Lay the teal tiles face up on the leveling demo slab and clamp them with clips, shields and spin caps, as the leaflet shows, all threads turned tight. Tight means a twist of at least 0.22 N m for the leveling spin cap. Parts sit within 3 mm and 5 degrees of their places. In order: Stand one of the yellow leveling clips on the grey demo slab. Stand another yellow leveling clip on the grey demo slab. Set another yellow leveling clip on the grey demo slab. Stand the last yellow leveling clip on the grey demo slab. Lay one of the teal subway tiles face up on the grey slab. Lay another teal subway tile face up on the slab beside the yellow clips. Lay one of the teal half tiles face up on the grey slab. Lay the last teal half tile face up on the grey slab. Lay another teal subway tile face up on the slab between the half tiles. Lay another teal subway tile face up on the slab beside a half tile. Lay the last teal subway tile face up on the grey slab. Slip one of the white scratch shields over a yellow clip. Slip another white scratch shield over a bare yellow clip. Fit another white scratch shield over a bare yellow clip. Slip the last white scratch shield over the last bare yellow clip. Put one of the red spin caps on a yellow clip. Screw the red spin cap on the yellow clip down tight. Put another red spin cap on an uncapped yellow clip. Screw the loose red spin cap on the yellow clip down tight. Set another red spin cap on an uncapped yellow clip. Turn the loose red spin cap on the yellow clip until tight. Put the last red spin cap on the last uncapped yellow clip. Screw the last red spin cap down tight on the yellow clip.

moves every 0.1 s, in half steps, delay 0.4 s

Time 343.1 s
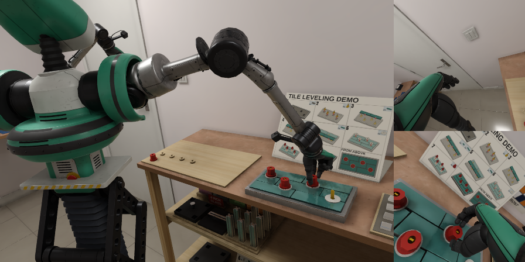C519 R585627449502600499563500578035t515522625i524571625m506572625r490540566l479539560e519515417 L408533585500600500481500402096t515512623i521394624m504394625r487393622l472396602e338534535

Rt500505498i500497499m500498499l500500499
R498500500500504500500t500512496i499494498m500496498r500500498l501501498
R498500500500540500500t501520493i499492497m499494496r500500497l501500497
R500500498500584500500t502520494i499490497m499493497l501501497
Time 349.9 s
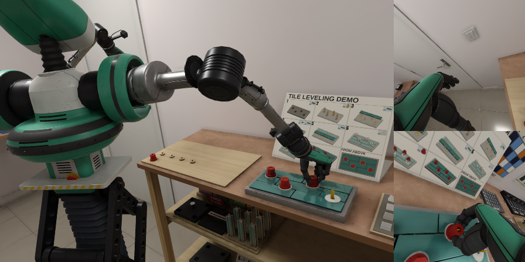C519 R584630448500600499595500531018t514530623i524566625m506562624r490541558l479541553e512525400 L408533585501600500481500402096t515512623i521394624m504394625r487393622l472396602e338534535

R500502502498556500500t506532486i497480493m500487494r499501499
R500502502498522500500t507533485
Rt507534485i497479493m499485494
Rt508534485
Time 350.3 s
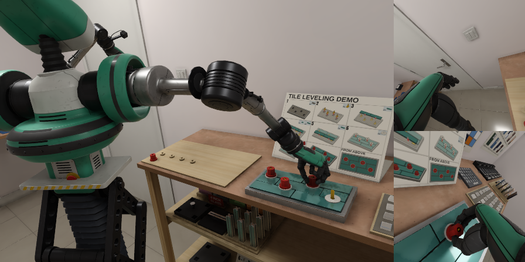C519 R583630448500600500595500469018t514530624i524566625m506562624r490542557l478542551e513532402 L407533585501600500481500402096t515512623i521394624m504394625r487393622l472396602e338534535

hold
hold
R500502502500524502500
R500502500500546502500
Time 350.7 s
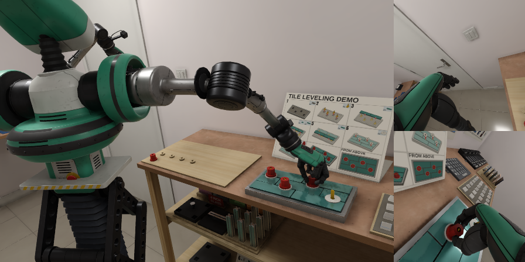C519 R583630449500600499589499453017t514531623i524565625m506561624r489542556l478542551e516534406 L407533585501600500481500402096t515512623i521394624m504394625r487393622l472396602e338534535

R500502502500558500500
R500502502500560500500
R500502502500562500500t510535484r500501500
R500502500500562502500
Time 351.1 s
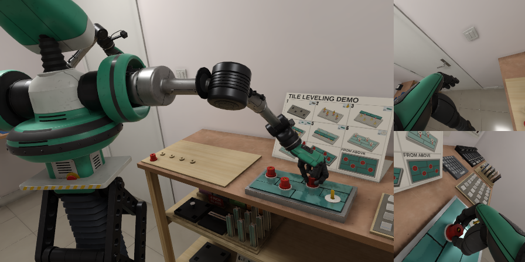C519 R583630449500600499583500445017t514530624i524564625m506561624r489542556l478542551e517534407 L407533585501600500481500402096t515512623i521394624m504394625r487393622l472396602e338534535

R500502500500560502500
R500502500500556502500t514535484i496481492
R498502500500538500500
hold
